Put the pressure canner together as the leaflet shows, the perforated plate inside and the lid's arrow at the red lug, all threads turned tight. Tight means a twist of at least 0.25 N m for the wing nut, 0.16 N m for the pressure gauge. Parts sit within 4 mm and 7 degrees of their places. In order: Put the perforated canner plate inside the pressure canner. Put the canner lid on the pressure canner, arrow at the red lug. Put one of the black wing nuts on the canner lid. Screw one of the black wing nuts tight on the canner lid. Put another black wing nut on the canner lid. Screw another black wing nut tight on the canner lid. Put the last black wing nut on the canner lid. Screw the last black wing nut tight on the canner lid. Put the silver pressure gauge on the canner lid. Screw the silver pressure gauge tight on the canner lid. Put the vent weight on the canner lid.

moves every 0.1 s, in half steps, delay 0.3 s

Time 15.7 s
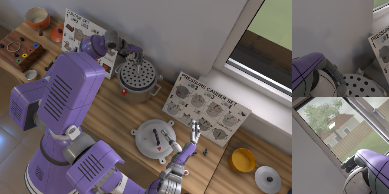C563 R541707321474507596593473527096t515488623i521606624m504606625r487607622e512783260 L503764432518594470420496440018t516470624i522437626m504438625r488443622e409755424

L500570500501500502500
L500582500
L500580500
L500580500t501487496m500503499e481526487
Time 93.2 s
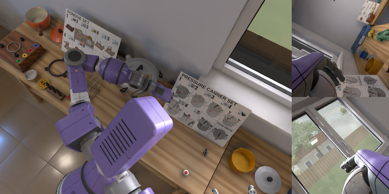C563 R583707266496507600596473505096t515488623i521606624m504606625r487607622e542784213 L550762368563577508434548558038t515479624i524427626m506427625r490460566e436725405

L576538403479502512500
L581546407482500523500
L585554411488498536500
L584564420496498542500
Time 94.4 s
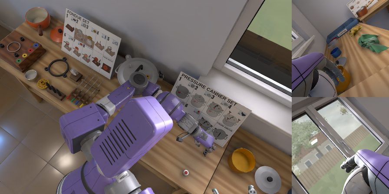C563 R583707266496507600596473505096t515488623i521606624m504606625r487607622e542783213 L592800324514599495414515548038t515479624i524427626m506427625r490460566e508743380

L524562516
L515536511503500503500
L506518508
hold
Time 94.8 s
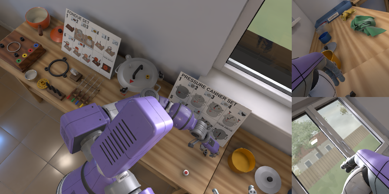C563 R583707266496507600596473505096t515488623i521606624m504606625r487607622e542783213 L601821325500600499412501547038t515479624i524427626m506427625r490460566e515751366

hold
hold
hold
hold
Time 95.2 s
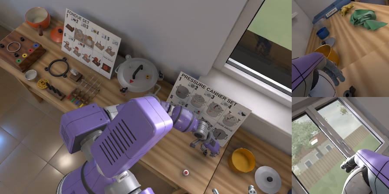C563 R583707266496507600596473505096t515488623i521606624m504606625r487607622e542784213 L602823326500600499412500547038t515479624i524427626m506427625r490460566e516752364

L501500502
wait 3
L498514501t500498500i500502500m500501500
L497530500t500493499i500504499m500504499r500500499
L499538498t500498500i500502500m500502500r499500500e503512482
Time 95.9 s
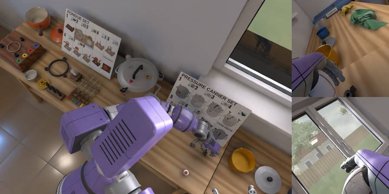C563 R583707266496507600596473505096t515488623i521606624m504606625r487607622e542784213 L602823326500600500412500547038t515479624i524427626m506427625r490460566e516752364

L500532500503500500500t500501500r500500501e503510482
L501520502m500499500r500500501
L499508498500500500500
hold
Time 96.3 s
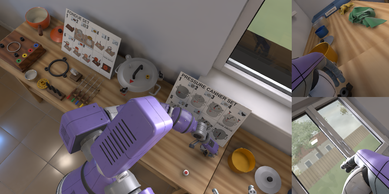C563 R583706266496507600596473505096t515488623i521606624m504606625r487607622e542783213 L602829326500600500412500547031t515476624i524429625m506429625r490460566e516755361

hold
Lt500497500i500504500m500502500
Lt500492500i500510500m500508500
Lt500489500i500506499m500511500
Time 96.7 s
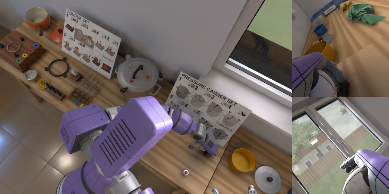C563 R583707266496507600596473505096t515488623i521606624m504606625r487607622e542784213 L602831326500600500412500547034t515478624i524429626m506429625r490460566e516756360

Lt500496500i500507499m500505500
Lt500497500i500504500m500504500
Lt500498499i500501500m500501499
Lt501491497i499502499m500504498r500500498
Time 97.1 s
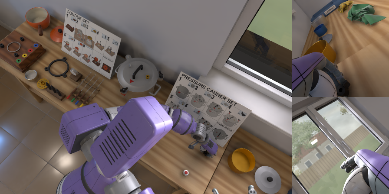C563 R583707266496507600596473505096t515488623i521606624m504606625r487607622e542784213 L602831326500600500412500547017t515470624i524437625m506437625r490460566e516756360

Lt501485495i499505498m500506497r500500497
L500498500t501485495i499507497m500507497r500500497
L500480500i499508497m499508497r500500497
L500460500r500500497
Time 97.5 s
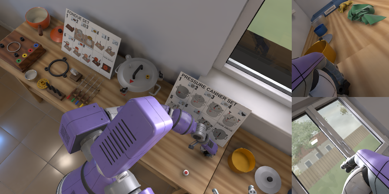C563 R583707266496507600596473505096t515488623i521606624m504606625r487607622e542784213 L602831326500600500412500547015t516468623i524438625m506438625r490460565e516756360

L500440500r500500497
L500426500500500497500r500500497
L498408501494500484500e485450557
L494400502490500469500r500499497e465456573
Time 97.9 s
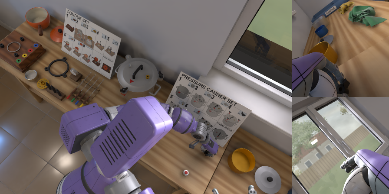C563 R583707266496507600596473505096t515488623i521606624m504606625r487607622e542784213 L602825326500600500412500547014t516467623i524439625m506439625r490460561e516752364

L491400505486500452500e443486579
L490410500483500442500
L490430500483502449500r500499499
L493454501488502461500
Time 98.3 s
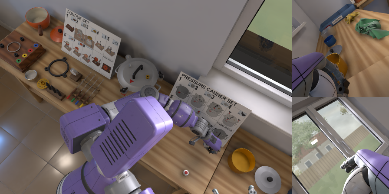C563 R583706266496507600596473505096t515488623i521606624m504606625r487607622e542783213 L602803327521598495414521547013t516467623i524439625m506439625r490459557e509744377

L498476501493500480500
Lt500486496r500499499
L502500499499500498500
hold
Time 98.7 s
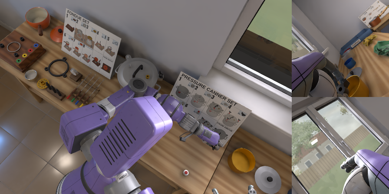C563 R583707266496507600596473505096t515488623i521606624m504606625r487607622e541784213 L601792326547587487424547544013t516467623i524439625m506439625r490458556e498753384

hold
B500501500
B498505500
B494513500
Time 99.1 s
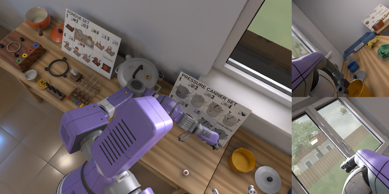C563 R583707266496507600596473505096t515488623i521606624m504606625r487607622e542783213 L602792326548587486424549544014t515468624i524439625m506439625r490457555e498754384

B490522500
B488527500
B487529501
B489525501
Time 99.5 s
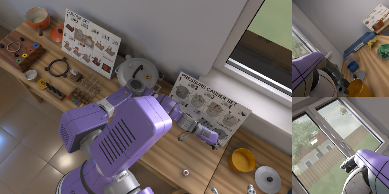C563 R579707268496507600596473506096t515488623i521606624m504606625r487607622e537783216 L598792329548587486424548544014t515468624i524439625m506439625r490457555e494754386

B492519500
B496509500
hold
hold
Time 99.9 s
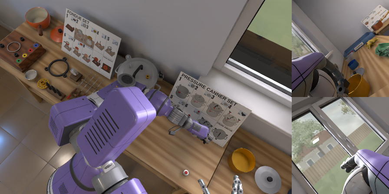C563 R569706275496507600596473506096t515488623i521606624m504606625r487607622e528783222 L588792335548587486424549544014t515468624i524439625m506439625r490457555e484754393

hold
hold
hold
hold
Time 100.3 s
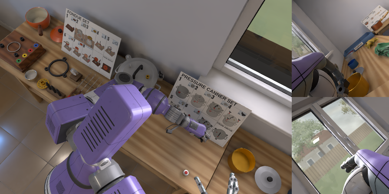C563 R569707275496507600596473506096t515488623i521606624m504606625r487607622e527783222 L588792336548587486424549544014t515468624i524439625m506439625r490457555e484754393

hold
L497482505498498501500
L490460513497494503500
L473438533493484504500
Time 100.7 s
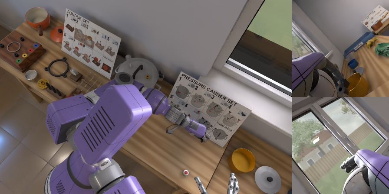C563 R569707275496507600596473506096t515488623i521606624m504606625r487607622e527783222 L587792336548587486424549544014t515468624i524439625m506439625r490457555e484754393

L457428554487472506500
L439428577480462504500
L426436593474454500500e405518542
L418448602471450493500e392526535
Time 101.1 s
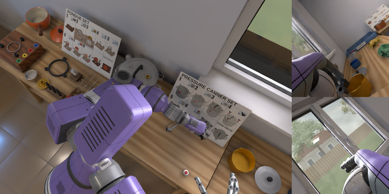C563 R569707275496507600596473506096t515488623i521606624m504606625r487607622e527783222 L584783340547587487420549536014t515468624i524439625m506439625r490457555e478752398

L415456604471448487500e387530526
L414466606470446483500e383532516
L412470607469444482500e383524509
L414474606472446485500
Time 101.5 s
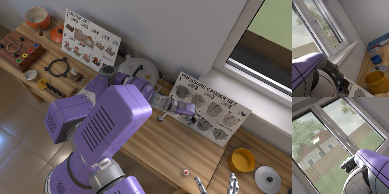C563 R569707275496507600596473506096t515488623i521606624m504606625r487607622e527784222 L569770360553584487416554499014t515468624i524439625m506439625r490457555e456757406

L412478610473444489500
L413482608474446493500
L412484610473444499500e418464508
L413488608474444500500e430452509
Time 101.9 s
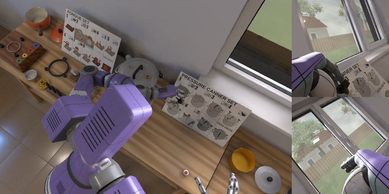C563 R569707275496507600596473506096t515488623i521606624m504606625r487607622e527783222 L549763385567574495433557452014t515468624i524439625m506439625r490457555e434760407

L415492607477444501500e437448506
L415496607478444505500
L413496611478442511500
L416502611477444522500
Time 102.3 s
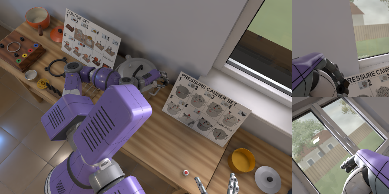C563 R569707275496507600596473506096t515488623i521606624m504606625r487607622e527784222 L531760407567574508459546421014t515468624i524439625m506439625r490457555e418751409

L419506612476444530500
L421512612474442535500
L420522613471440537500e532500510
L423532611471442540500
